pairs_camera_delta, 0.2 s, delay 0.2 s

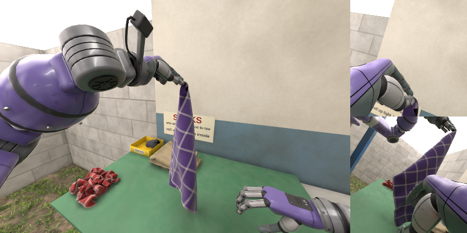R 210 280 320, -51 72 46, -73 -65 21, 51, tips 14 14 124, 21 80 125, 3 80 126, -13 80 122. L 15 -107 349, 78 29 56, 24 69 -69, 0, tips 13 -42 124, 17 -55 125, 6 -45 63, -10 -43 56. Base. Head 25 15. Camera 1335, 0 -97 -26

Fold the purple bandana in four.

R: position x=+0 y=+0 z=+0 grip=+1 thumb thumb_x=+0 thumb_y=+1 thumb_z=+0 index index_x=+0 index_y=-1 index_z=+0 middle middle_x=+0 middle_y=+0 middle_z=+0 ring ring_x=+0 ring_y=+0 ring_z=+0 | L: position x=+18 y=-5 z=+15 rotation rx=-8.5 ry=-6.4 rz=-8.2 thumb thumb_x=+3 thumb_y=-11 thumb_z=-4 index index_x=+1 index_y=+10 index_z=-4 middle middle_x=+0 middle_y=+0 middle_z=+0 ring ring_x=+0 ring_y=+0 ring_z=+0 | base forward=+0 left=+0 turn_left=+0.0 | head pan=+0.1 tilt=+0.1
